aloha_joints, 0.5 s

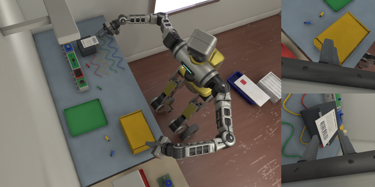R joints 124 128 -116 97 -82 34 -122, 342 -652 106, 88 -17 -44, 43 -8 90, 44. L joints 84 54 -72 78 -61 67 -47, 569 213 204, 30 -70 -65, -92 -39 0, 0. Torso joints 338. Base. Camera 921 477 1575, -33 -35 -88, -80 60 6
[1.470, 0.940, -1.250, 1.367, -1.069, 1.167, -0.822, 0.00, 2.159, 2.243, -2.033, 1.687, -1.432, 0.588, -2.122, 0.40, 0.338, 0.000, 0.000, 0.000]

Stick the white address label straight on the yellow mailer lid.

[1.470, 0.939, -1.250, 1.367, -1.069, 1.167, -0.822, 0.00, 2.209, 2.172, -2.131, 1.610, -1.409, 0.532, -2.136, 0.40, 0.338, 0.000, 0.000, 0.000]
